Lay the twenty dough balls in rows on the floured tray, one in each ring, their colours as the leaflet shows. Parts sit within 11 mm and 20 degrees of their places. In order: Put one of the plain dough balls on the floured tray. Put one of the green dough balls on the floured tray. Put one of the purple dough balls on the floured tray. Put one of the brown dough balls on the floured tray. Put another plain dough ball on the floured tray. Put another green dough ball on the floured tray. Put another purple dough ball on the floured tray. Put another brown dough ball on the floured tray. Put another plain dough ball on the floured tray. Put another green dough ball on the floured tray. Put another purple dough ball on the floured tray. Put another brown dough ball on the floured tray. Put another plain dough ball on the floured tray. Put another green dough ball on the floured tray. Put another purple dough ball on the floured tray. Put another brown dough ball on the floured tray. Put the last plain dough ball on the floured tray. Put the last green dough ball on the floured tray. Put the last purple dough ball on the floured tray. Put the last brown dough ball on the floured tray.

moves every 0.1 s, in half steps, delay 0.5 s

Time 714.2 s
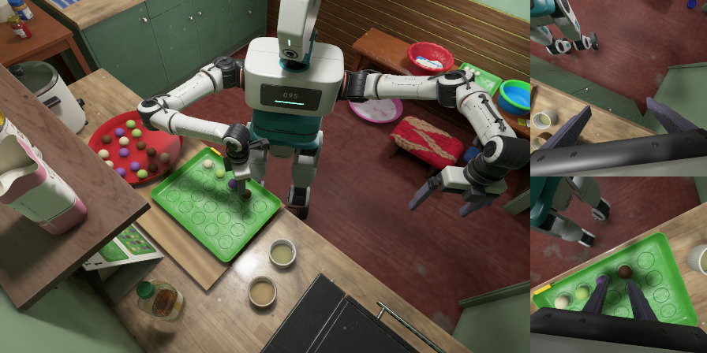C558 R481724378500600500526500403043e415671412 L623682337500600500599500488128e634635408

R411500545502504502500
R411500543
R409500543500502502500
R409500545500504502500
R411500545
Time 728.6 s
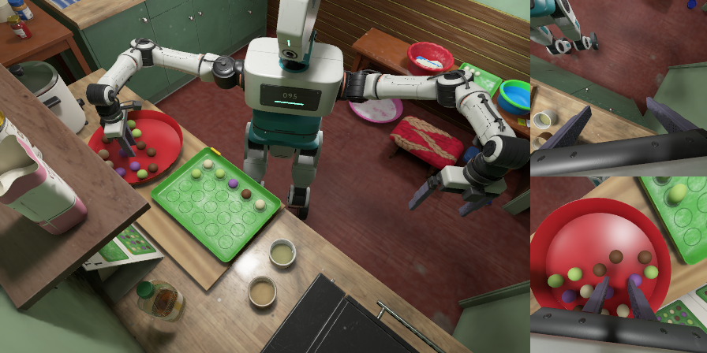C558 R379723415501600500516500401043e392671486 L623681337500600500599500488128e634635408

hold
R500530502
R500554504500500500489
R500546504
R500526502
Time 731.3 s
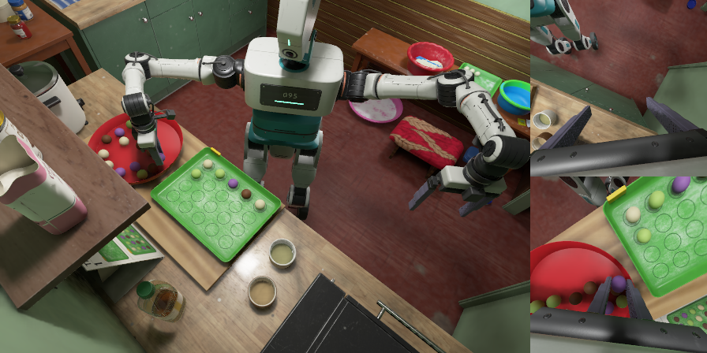C558 R412721401499600500517500402033e390675471 L623681337500600500599500488128e634635408

R589536463
R574558470
R545566483
R518556493498498498510
R502532500
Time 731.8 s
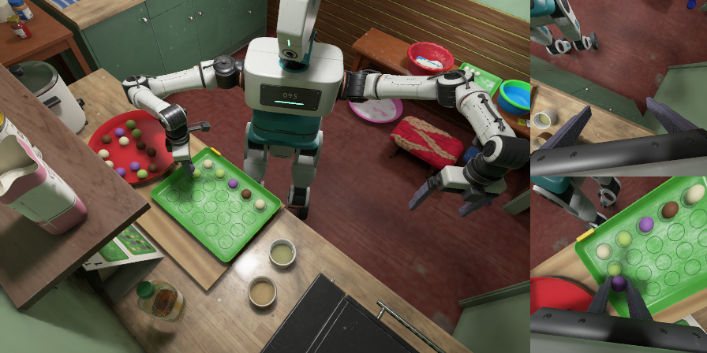C558 R440722390500600500517501402033e393680446 L623681337500600500599500488128e634635408

hold
hold
R500500500
hold
hold
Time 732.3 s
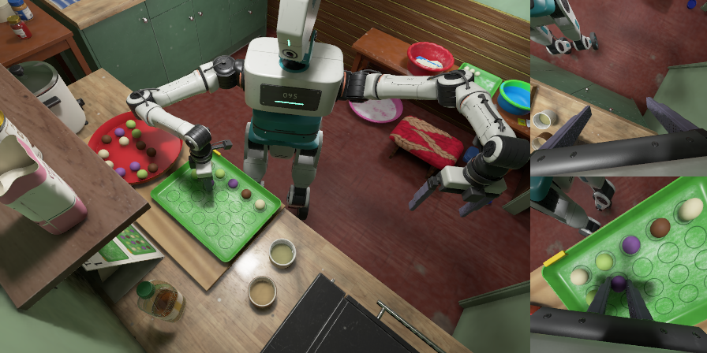C558 R454736385500600500518500402033e399684433 L623681337500600500599500488128e634635408

hold
R500466500
R494434500
R463436511500502500500
R429458521
R408480529502504500500
R402494531502506500500
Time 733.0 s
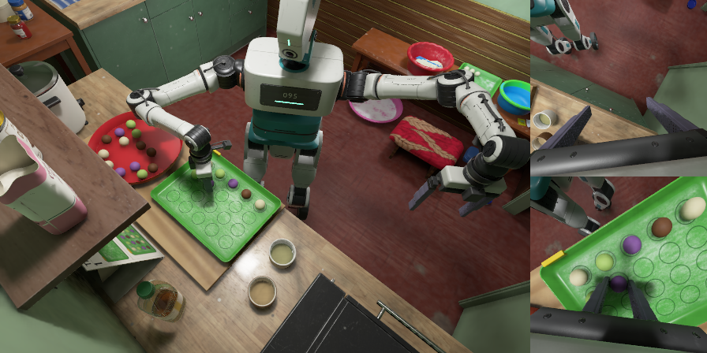C558 R453736385500600500518500402043e398684434 L623681337500600500599500488128e634635408

R402500529500506500500
R402500529500506502500
R402500529500506502500
R400500530500506502500
R400504530
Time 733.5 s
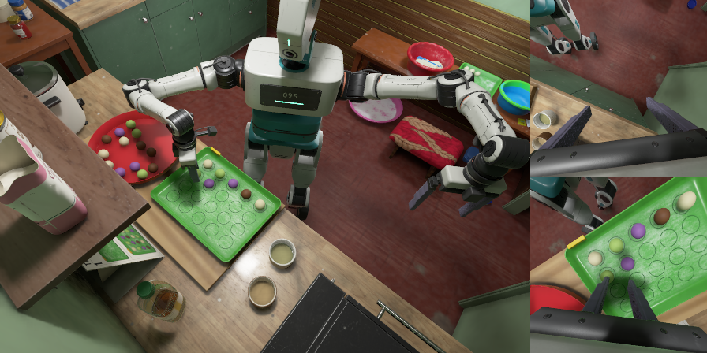C558 R440723389500600500516500401043e394679443 L623681337500600500599500488128e634635408

R408508529500504500500
R441516518
R475522508
R494514500
hold
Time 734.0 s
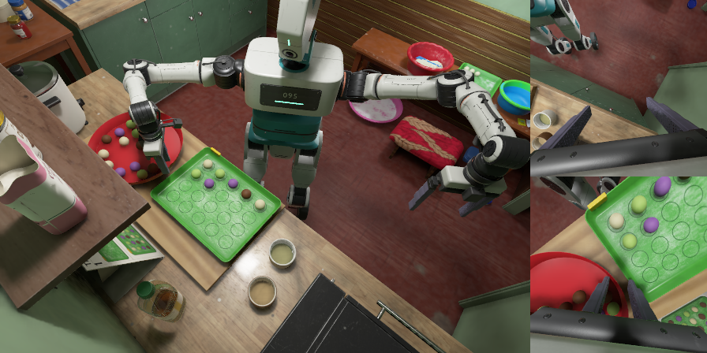C558 R413723397500600500511500401043e390676465 L623681337500600500599500488128e634635408

R500502500
hold
R500504500
R502528500
R502550500500500500489
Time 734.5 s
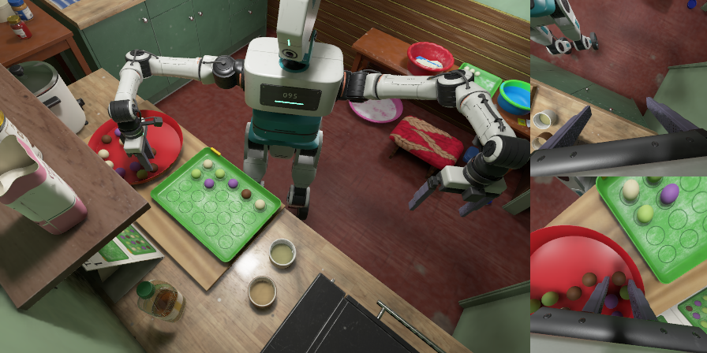C558 R399727401501600500509500400043e390675474 L623681337500600500599500488128e634635408

R500544500
R500526500
R500510500
hold
R500506500502500500496
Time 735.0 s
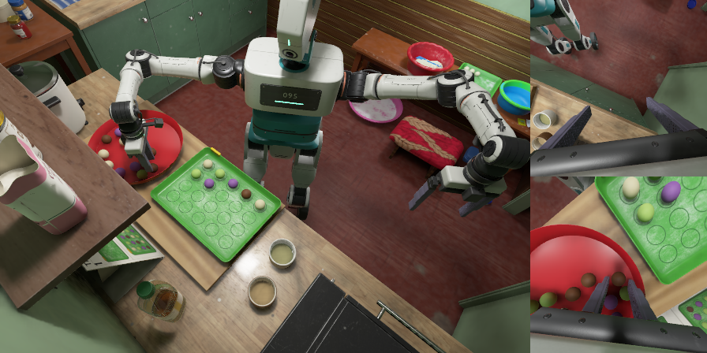C558 R399731401500600500509500400043e390675475 L623681337500600500599500488128e634635408

hold
R500504500500500500496
R500504500500500500509
hold
hold
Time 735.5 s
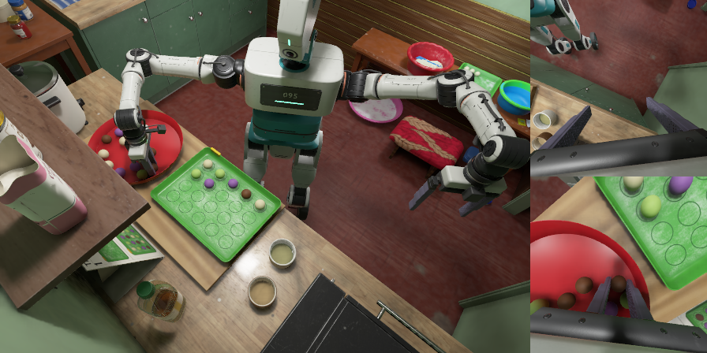C558 R399736401500600500509500400034e390675476 L623681337500600500599500488128e634635408

hold
hold
hold
R500494500
R500464500
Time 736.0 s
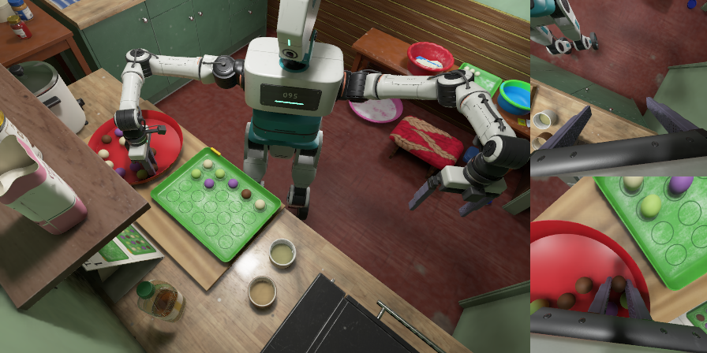C558 R399736401500600500509500400031e390675475 L623681337500600500599500488128e634635408

R506434498
R533432485
R564446473
R584468466
R589486463
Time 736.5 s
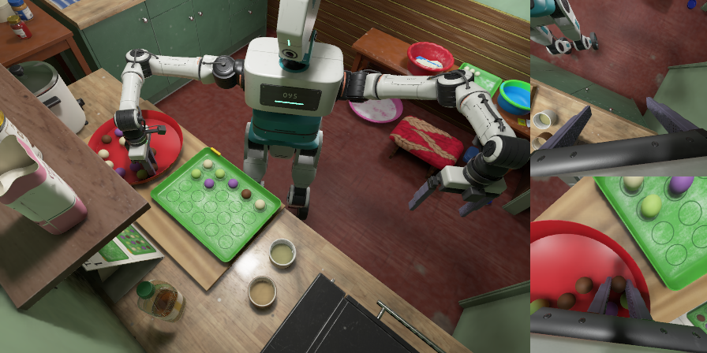C558 R399733401500600500509500400032e390675475 L623681337500600500599500488128e634635408

R591496463
R591500463
R591500463e516506423
R591500463e522490422
R591500463e525480426
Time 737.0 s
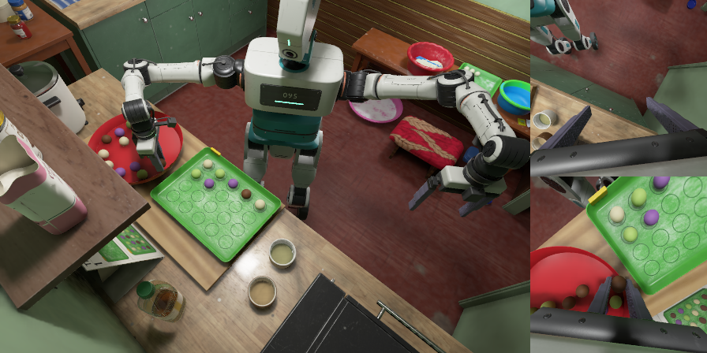C558 R414721395500600500509500400033e390677464 L623681337500600500599500488128e634635408

R591500463e529474428 Le500498500
R589504463e537478427
R588512463e541492429
R582536466e539510437
R568560473e531522456
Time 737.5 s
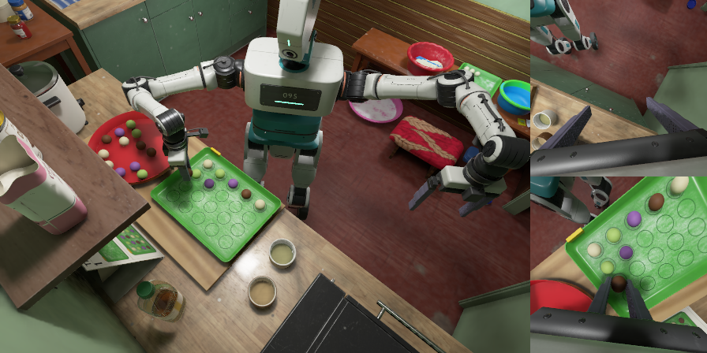C558 R439721385500600500509500400033e394679442 L623681337500600500599500488128e634635408

R541564485
R514554495498498498511
R502532500
hold
R500500500
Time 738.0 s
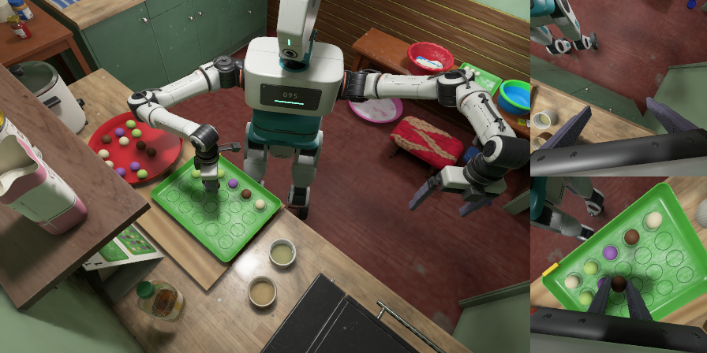C558 R463726376500600501509501400033e405675422 L623682337500600500599500488128e634635408

hold
hold
R498466500
R494434502
R467436518500502500500
R433458537500504500500
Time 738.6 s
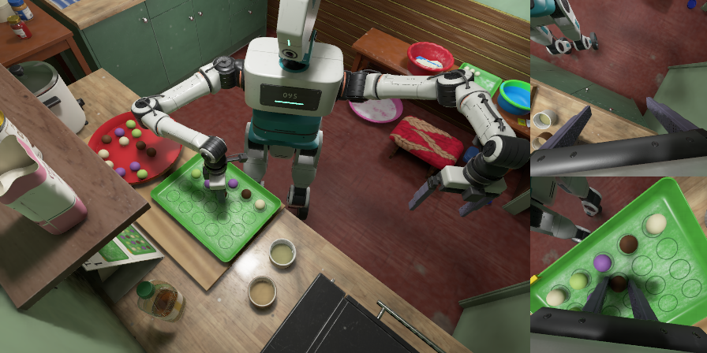C558 R466736375500600500510500400044e407680420 L623681337500600500599500488128e634635408

R413480549500506500500
R410494553502508500500
R410500553502508502500
R408502553502508502500
R408500553502508500500
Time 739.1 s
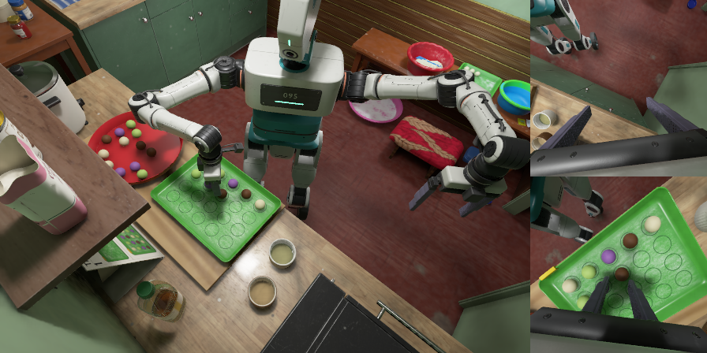C558 R459724379501600499508499400044e403676426 L623682337500600500599500488128e634635408

R408500553500506500500
R410500553500506502500
R410500553502508502500
R408500551502508502500
R408500551500508500500
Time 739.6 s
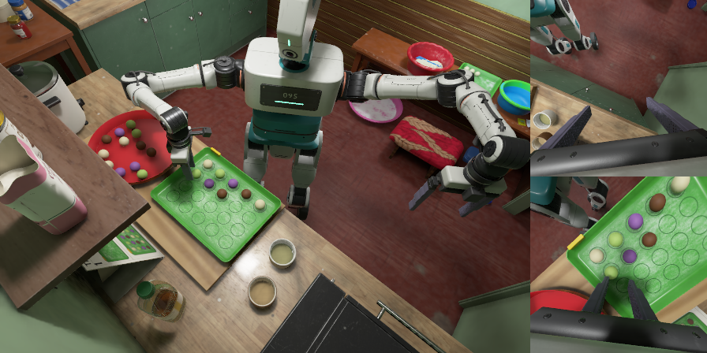C558 R436723392500600500501500400044e393676447 L623681337500600500599500488128e634635408

R408500553500508500500
R408500553500508502500e511498565
R408500551502508502500e512502555
R410500551502508502500e514500549
R410502553500508502500e513500541
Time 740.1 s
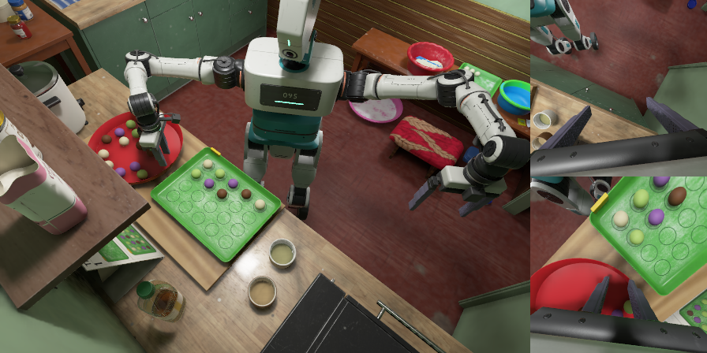C558 R410723406501600500495500400044e390675473 L623681337500600500599500488128e634635408

R408502553500508502500
R408502553500506502500
R413506549500504502500
R444516532
R477522514
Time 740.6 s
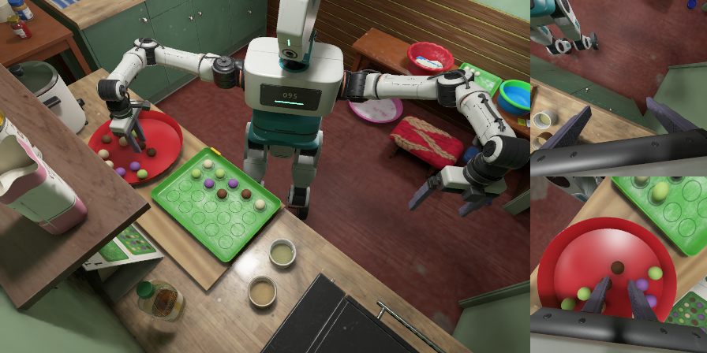C558 R383723422501600500487500401044e394674494 L623682337500600500599500488128e634635408

R494514502
hold
hold
R500528502
R500554504500502500489
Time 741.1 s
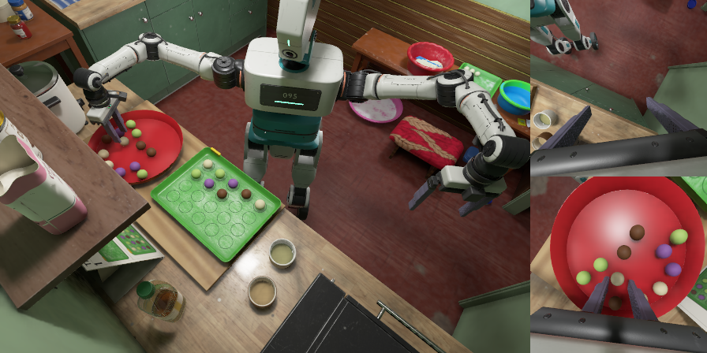C558 R365726432500600499483499401044e396673499 L623681337500600500599500488128e634635408

R500546504e503506508
R500526502
R500510500500500500500
hold
hold
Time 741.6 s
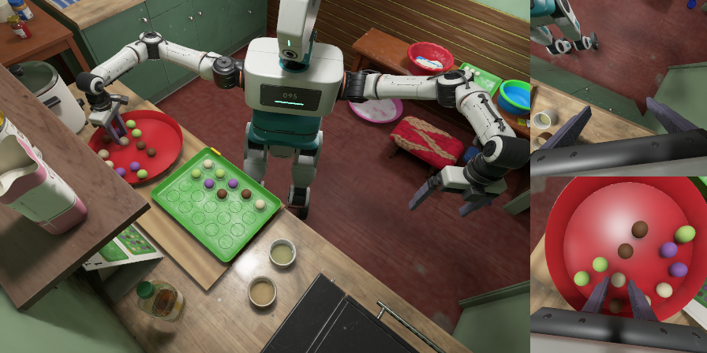C558 R365731432500600500483500401044e396673499 L623681337500600500599500488128e634635408

hold
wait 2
R500466500
R506434496
R535430479
R563446461
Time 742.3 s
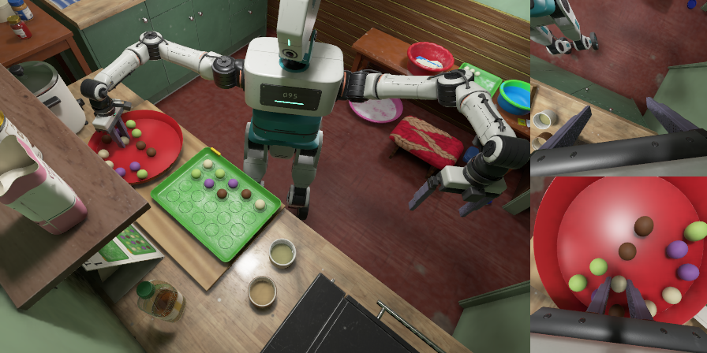C558 R365736433500600500483500402034e397674500 L623681337500600500599500488128e634635408

R578468450500498500500
R586488447
R588498447502496498500e485508459
R590500445
R588498443500498500500
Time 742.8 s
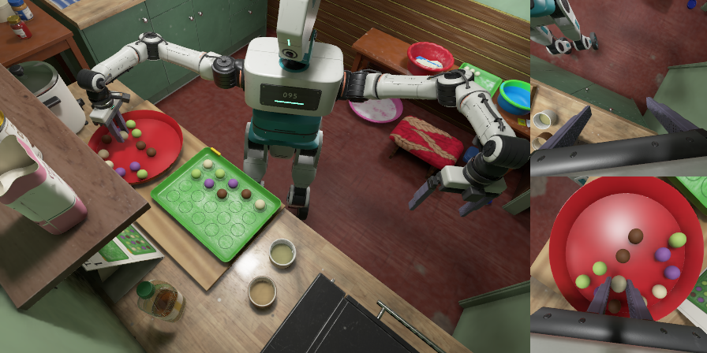C558 R370724430500600500482500402033e396673499 L623681337500600500599500488128e634635408

R588500445500498500500
R588500447500498498500
R588500447498498498500
R588500445498496498500
R588500445
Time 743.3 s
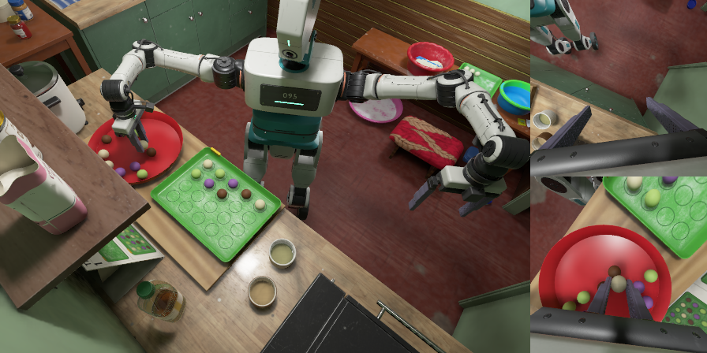C558 R396721414499600500485500401033e391674485 L623681337500600500599500488128e634635408

R588500445500498498500e505498409 Le500498500
R588500445
R588500445498498500500
R588502447500496500500
R588500445
